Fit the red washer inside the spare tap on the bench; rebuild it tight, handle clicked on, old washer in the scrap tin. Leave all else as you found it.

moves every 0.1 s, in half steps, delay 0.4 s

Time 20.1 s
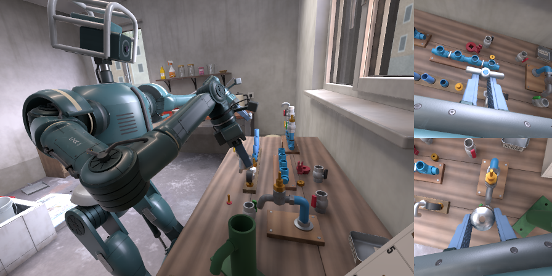C517 R520559380540591503509500400039e459537318 L543540454569571483476500403016e490523534

R475600510500492500500
R488604503
R496600501500494500500
R498586500
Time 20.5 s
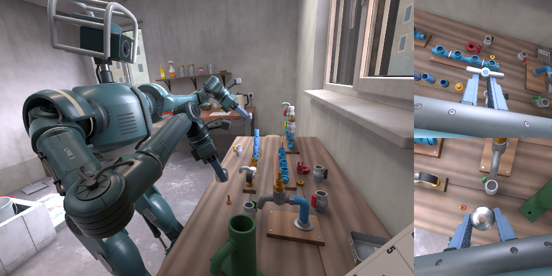C517 R503576385540592505513500401038e452546316 L543540454569571483476500403016e490523533

R498566500
R500546500
R500532500
R500522500
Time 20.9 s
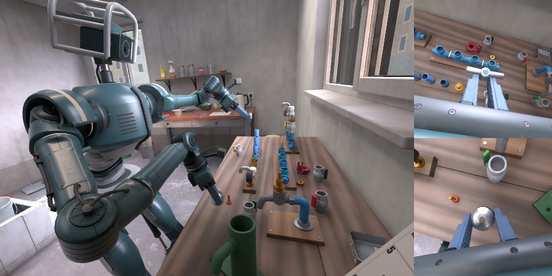C517 R502595386539592507517500402038e445555316 L543540454569571483476500403016e490523533

R500514500
R500510500
hold
hold
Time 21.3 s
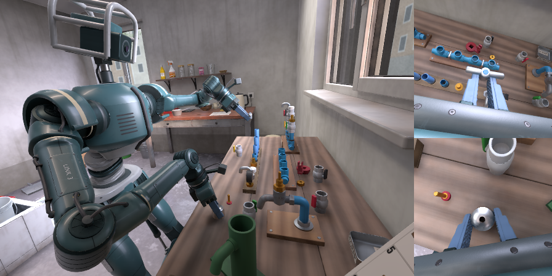C517 R502605386539592507517500402038e443558316 L543540454569571483476500403016e490523533

R500500500500500500525
R500496500
R500486500
R500472500
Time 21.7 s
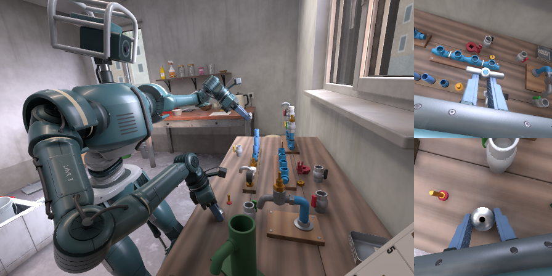C517 R502606386540592507517500402038e443559316 L543540454569571483476500403016e490523533

R500450500500502502500
R502432500502506502500
R502434500505512505500
R504446499508520508500
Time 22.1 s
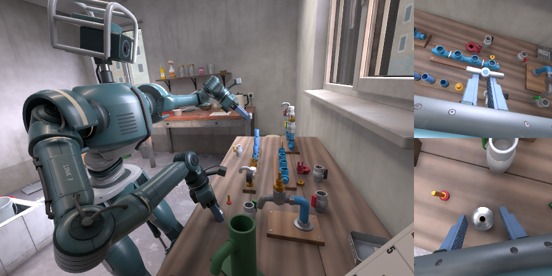C517 R502603386540592507518500402063e444558316 L543540454569571483476500403016e490523533

R506450499508528510500
R508450498510532510500
R509450496511534512500
R513450495509534512500
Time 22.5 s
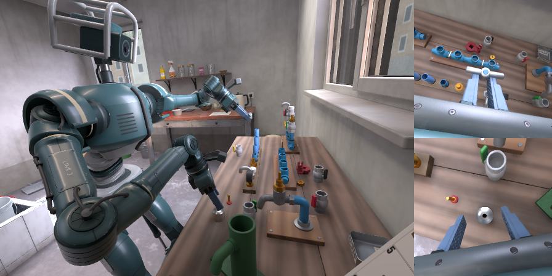C517 R502590385537593507509504400063e447554316 L543540454569571483476500403016e490523533

R517452494509534512500e530474514
R521454493508534510500e528464508
R525456490508534510500e528454504
R528458490506534511500e528450504
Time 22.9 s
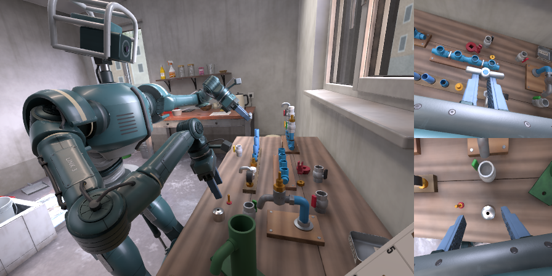C517 R505578385529595506481512403063e452551319 L543540454569571483476500403016e490523533

R533462491506536511500e528448508
R537466490506536511500e524450507
R540472487505534511500e523452509
R542476487504534509500e521450510
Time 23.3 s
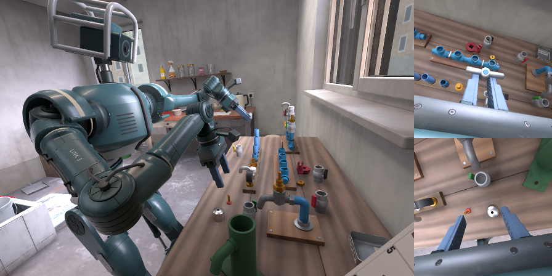C517 R509570383524597505459514410063e458542320 L543540454569571483476500403016e490523533

R546480486504536509500e520458514
R548484483504536509500e521470522
R546488486502534510500
R546490486502534510500
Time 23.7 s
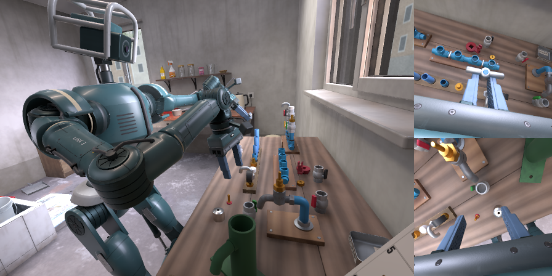C517 R518564381516599503436513424063e463531322 L543540454569571483476500403016e490523533

R548492485500534510500
R548492485500534508500
R546492486500534508500
R546492486500534508500
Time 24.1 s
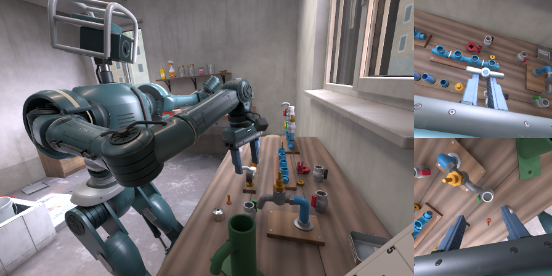C517 R528561377509600502418509444063e468526328 L543540454569571483476500403016e490523533

R546496486499528506500
R546500486499522504500
R538506487498514502500
R525510492
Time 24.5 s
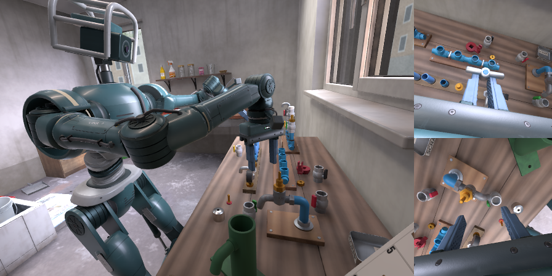C517 R538559374502600501406502466063e473522337 L543540454569571483476500403016e490523533

R511508495
hold
hold
R500514500500500500488
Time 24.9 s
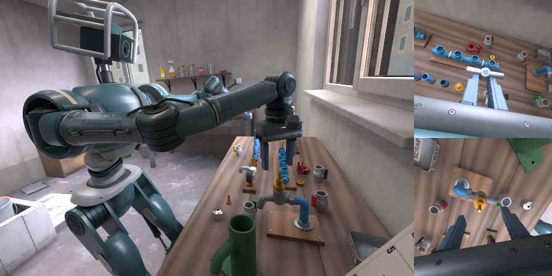C517 R546560372499600501403499477063e477519346 L543540454569571483476500403016e490523533

R502530500
R502546500
R500556502500500498500
R500548502
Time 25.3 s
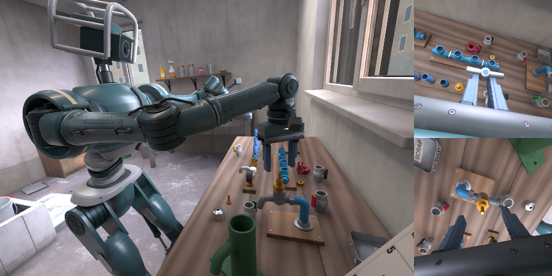C517 R546561372500600500403500477063e477519346 L543540454569571483476500403016e490523533

R500532500
R500516498
hold
R500500500
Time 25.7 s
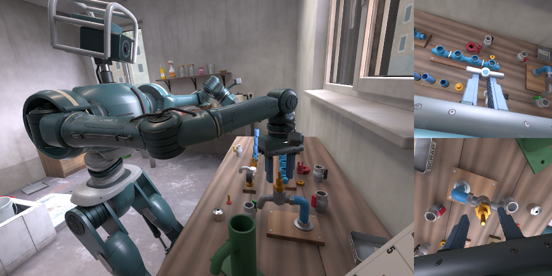C517 R546572372500600500403500477051e476525346 L543540454569571483476500403016e490523533

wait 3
R500508500498496500460
R500516498498494500460
R500514498500496502460
R500506500500500500463
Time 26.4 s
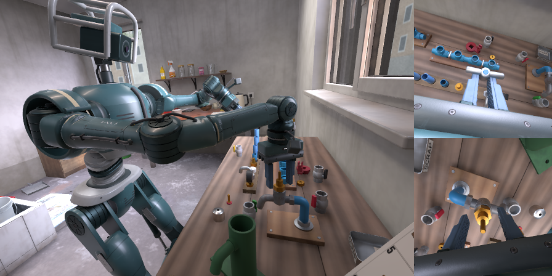C517 R546574372500600500403500477051e476526346 L543540454569571483476500403016e490523533

R498500500500500500500
R498500500500492500500
R498500500500456500500
R498500500500418502500
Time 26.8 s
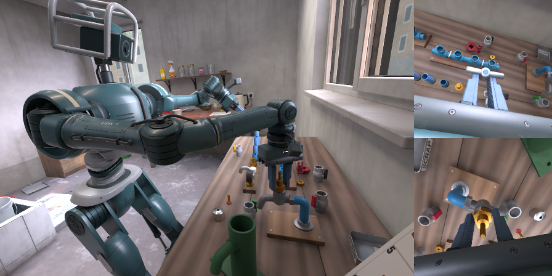C517 R546576372500600500403500475028e476527346 L543540454569571483476500403016e490523533

R498500500500398502500
R498500500500392502500
R498500500501394504500
R498500500501394504500
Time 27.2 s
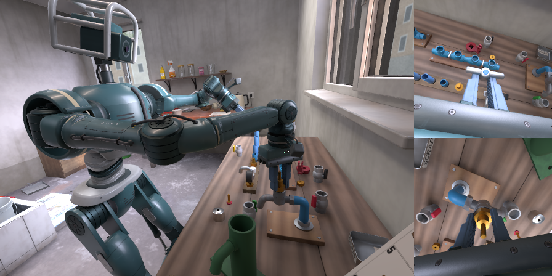C517 R546576372500600500411500455027e476526346 L543540454569571483476500403016e490523533

R498500498499394504500
R498500498499394504500
R498500498499394504500
R498500498498394502500
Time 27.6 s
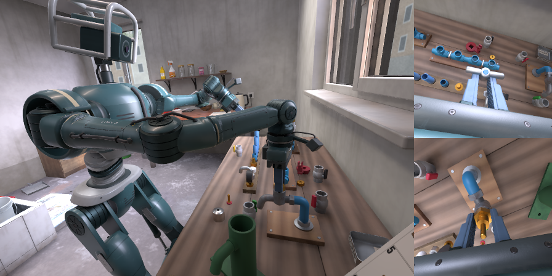C517 R547576372501600500476500403027e476525345 L543540454569571483476500403016e490523533

R498500498498394502500
R497500497498394502500
R497500497498394502500
R499500496497394503500
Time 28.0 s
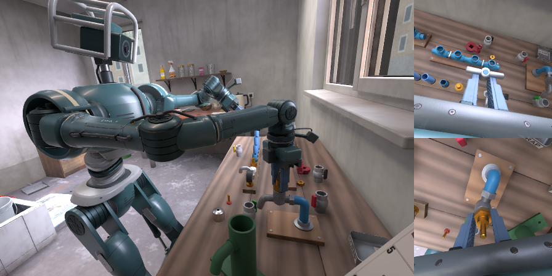C517 R546576372501600501543500410027e476524345 L543540454569571483476500403016e490523533

R499500496497394503500
R499500496498394502500
R499500496498394502500
R499500496498396502500
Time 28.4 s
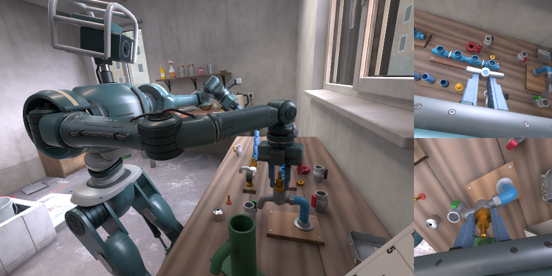C517 R546576372501600501594500466027e476523345 L543540454569571483476500403016e490523533

R501500496498396502500
R501500496497394503500
R501500496497394503500
R501500496498394502500
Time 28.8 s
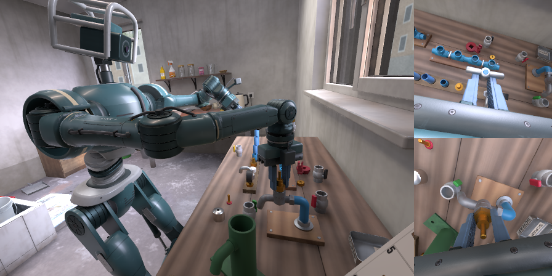C517 R546576372501600501591499542027e476523344 L543540454569571483476500403016e490523533

R502500498498394502500
R502500498497402503500
R502500498498438500500
R502500498498476500500
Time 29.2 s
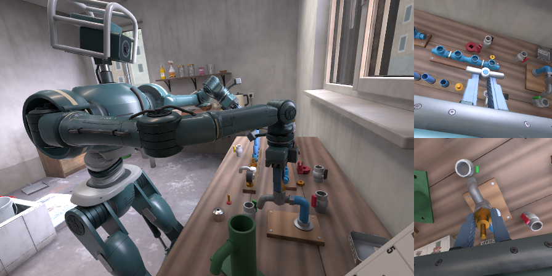C517 R546576372500600501526499596027e476522344 L543540454569571483476500403016e490523533

hold
hold
R502500500498502500513
R500500500498508500500
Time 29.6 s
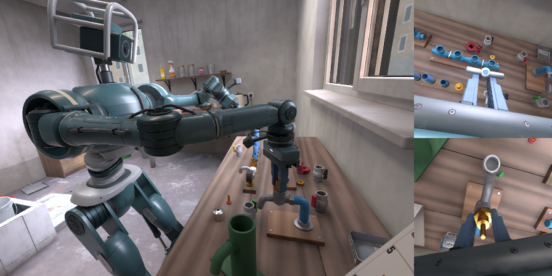C517 R546576372500600501480499598027e476522344 L543540454569571483476500403016e490523533

R500500502498546500500
R500500502498586498500
R500500502500606498500e500512502
R500500500500608498500
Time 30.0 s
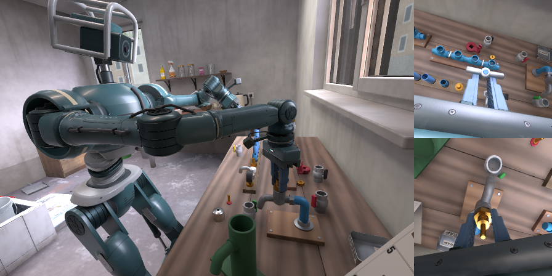C517 R546576372500600500480500598035e476522345 L543540454569571483476500403016e490523533

R500500500500610500500
R500500502500610498500
R500500502500610498500
R500500500500610498500
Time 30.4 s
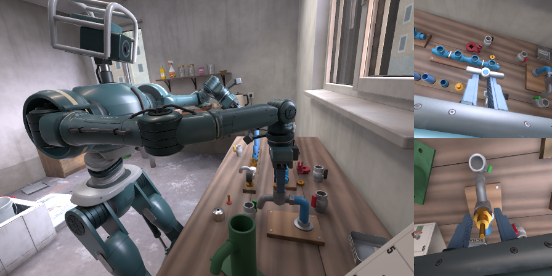C517 R546576372500600500540500592040e476523345 L543540454569571483476500403016e490522533

R502500500500610498500
R500500500500610498500
R500500500500610498500
R500500498500608500500
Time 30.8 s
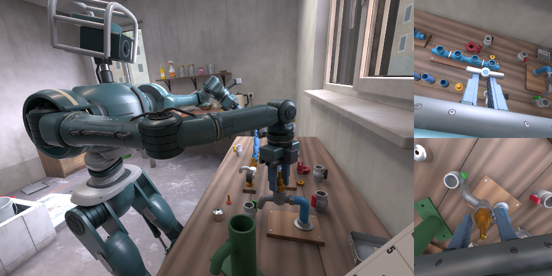C517 R546576372500600500594500535040e476524345 L543540454569571483476500403016e490522533

R502500500500610500500
R500500500500610498500
R500500500500610498500
R500500498500610498500
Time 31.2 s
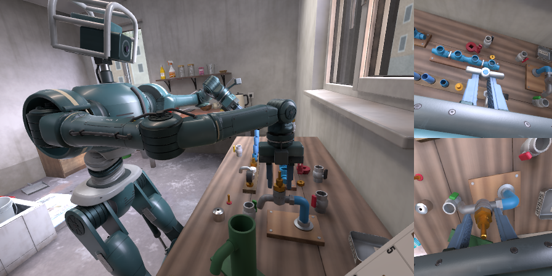C517 R546576372500600500590500456040e476524346 L543540454569571483476500403016e490522533

R500500500500610498500
R500500500500610498500
R500500498500610498500
R500500498500610500500
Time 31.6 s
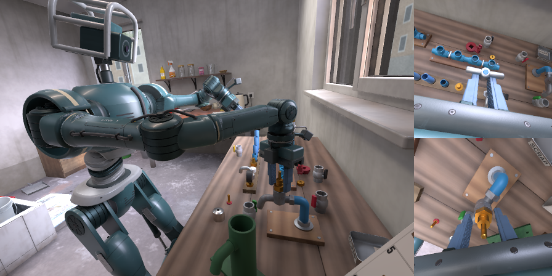C517 R546576372500600500531500405040e476525346 L543540454569571483476500403016e490522533

R500500500500610500500
R500500500498608498500
R498500500498608498500
R498500500500610498500
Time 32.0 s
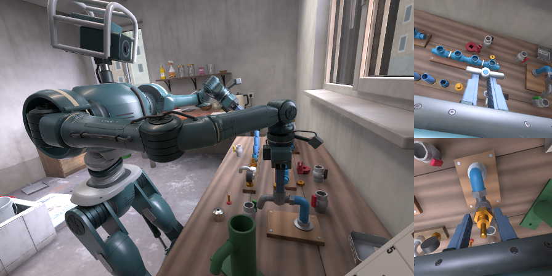C517 R546576372500600500444500417040e476525346 L543540454569571483476500403016e490522533

R500500500500610498500
R500500500500602500500
R498500500500566500500
hold
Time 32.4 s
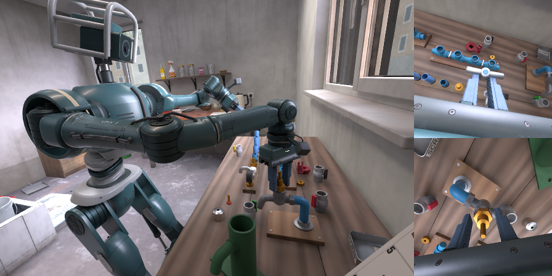C517 R546576372500600499404500472040e476526346 L543540454569571483476500403016e490522533

R500500500
hold
R502500500500500500460
hold
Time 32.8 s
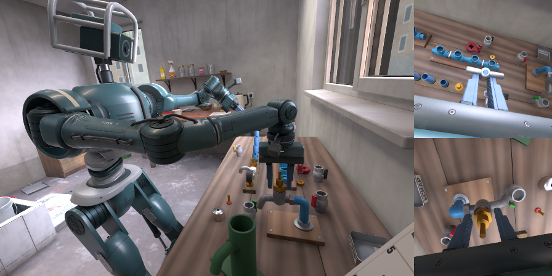C517 R546576372500600499405500531040e476527346 L543540454569571483476500403016e490522533

hold
hold
hold
hold
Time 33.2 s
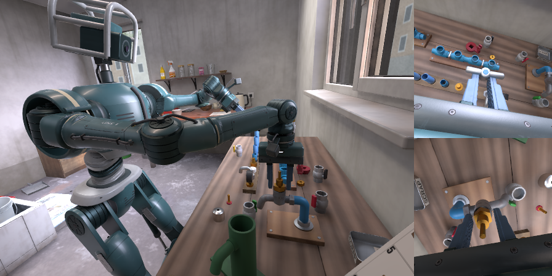C517 R546576372500600499405500531029e476526346 L543540454569571483476500403016e490522533

R500500500500492500500
R500500500500456500500
R500500500500414502500
R500500500500394502500e500500500
R500500500500392502500
